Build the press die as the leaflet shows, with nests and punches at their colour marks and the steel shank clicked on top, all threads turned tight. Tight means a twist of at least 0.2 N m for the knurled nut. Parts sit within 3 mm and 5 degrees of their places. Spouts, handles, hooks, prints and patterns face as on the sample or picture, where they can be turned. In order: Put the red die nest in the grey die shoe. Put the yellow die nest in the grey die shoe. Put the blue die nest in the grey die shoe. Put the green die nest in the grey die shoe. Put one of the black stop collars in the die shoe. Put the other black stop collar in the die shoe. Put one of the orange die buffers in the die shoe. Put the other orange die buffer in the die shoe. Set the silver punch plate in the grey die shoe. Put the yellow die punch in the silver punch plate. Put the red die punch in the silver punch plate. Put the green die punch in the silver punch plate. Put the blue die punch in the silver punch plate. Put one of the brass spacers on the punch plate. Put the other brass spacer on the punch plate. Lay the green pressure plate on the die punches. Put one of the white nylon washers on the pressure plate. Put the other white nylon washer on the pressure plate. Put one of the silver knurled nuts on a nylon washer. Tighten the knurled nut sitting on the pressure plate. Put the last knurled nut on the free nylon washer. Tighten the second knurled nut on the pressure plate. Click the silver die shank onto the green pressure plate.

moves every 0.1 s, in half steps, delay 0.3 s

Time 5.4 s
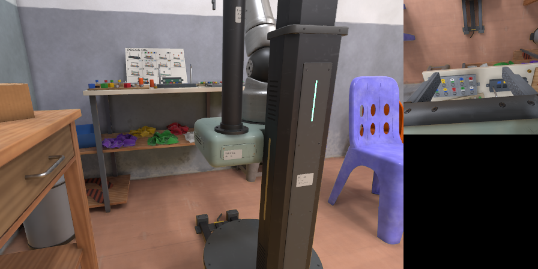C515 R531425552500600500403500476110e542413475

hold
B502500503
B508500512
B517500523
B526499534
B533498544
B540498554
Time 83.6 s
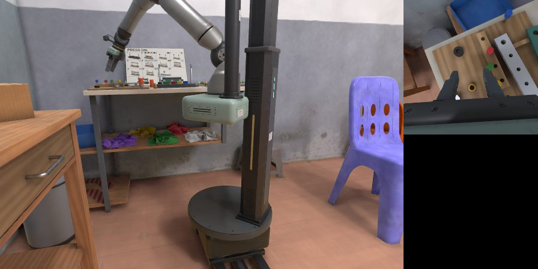C515 R364497580452588505510501599042e452420517

R479530493
R494518497
hold
R500502500
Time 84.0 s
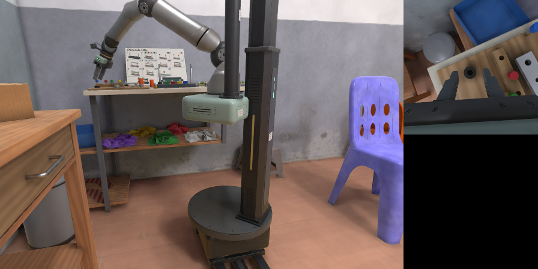C515 R351507575452588505510501599042e446429517

hold
hold
R500504500
R500512500
R500522500
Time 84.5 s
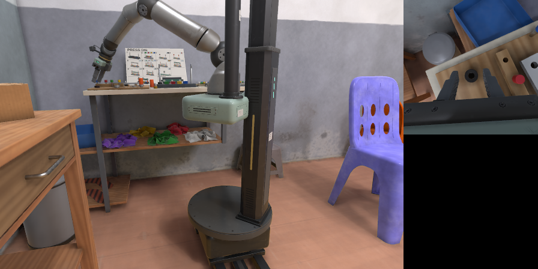C515 R351509575452587505510500599042e446429517

R500528500
R500524500
R500516500
hold
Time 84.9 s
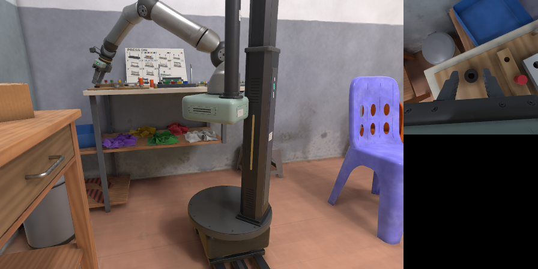C515 R351512575452587505510500599042e445431518

R500502500
R500500500500500500460
R500500500501500499460
R500500500501500499466
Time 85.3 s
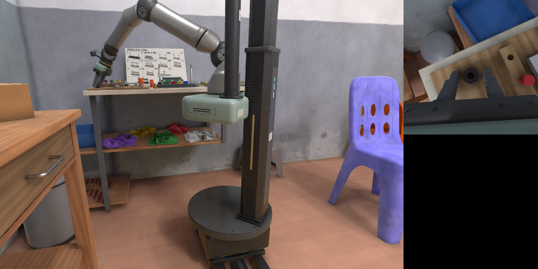C515 R351515575452587505510500599042e444432518

hold
hold
hold
hold
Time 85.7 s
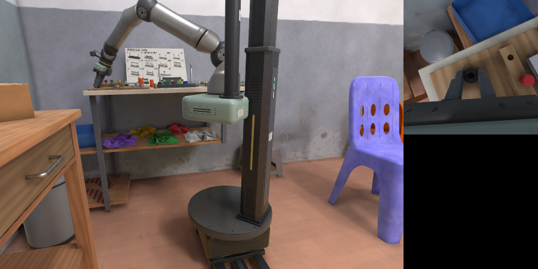C515 R351515575452588505510500599025e444432518

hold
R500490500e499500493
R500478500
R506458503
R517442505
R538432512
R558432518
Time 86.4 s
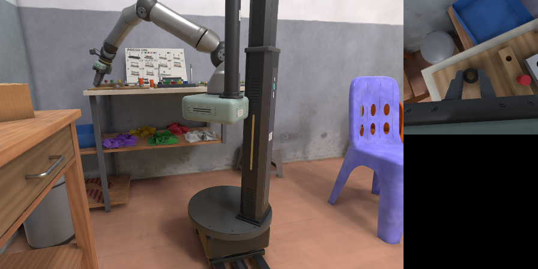C515 R351510575452588505510500599025e445430517

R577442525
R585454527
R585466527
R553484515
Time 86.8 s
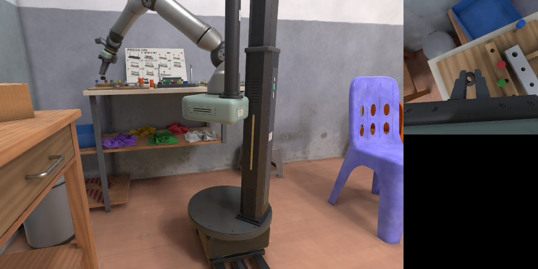C515 R364496579452588505510500599000e454418516

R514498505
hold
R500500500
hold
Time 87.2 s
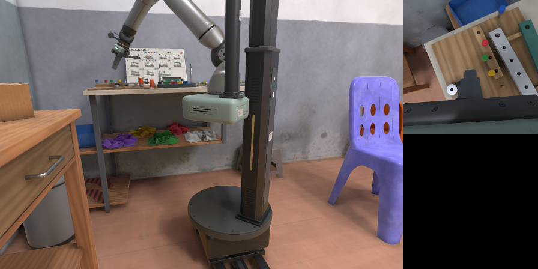C515 R375491583452588505510500599000e461411517

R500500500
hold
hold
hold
